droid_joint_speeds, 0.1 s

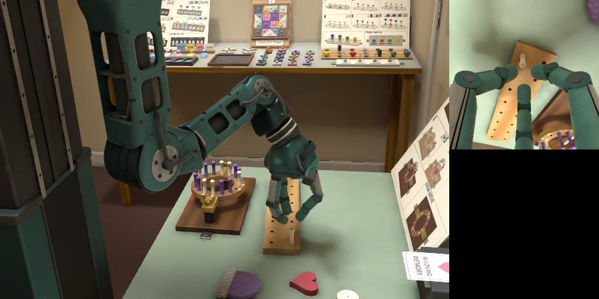R joints -62 -7 108 -36 -85 -114, 272 222 83, -1 1 -100, -99 10 1, 20, tips 0 -18 152, 16 9 153, -16 9 152. Torso joints 805. Base. Camera 336 -643 595, -19 90 -40, 98 19 -5

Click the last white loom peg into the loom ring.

[0.01, 0.00, -0.14, -0.03, 0.09, 0.11, 0.86, 0.000, 0.000, 0.000, 0.000, 0.000, 0.000, 0.000, 0.000, 0.000, 0.000, 0.000, 0.000, 0.00]
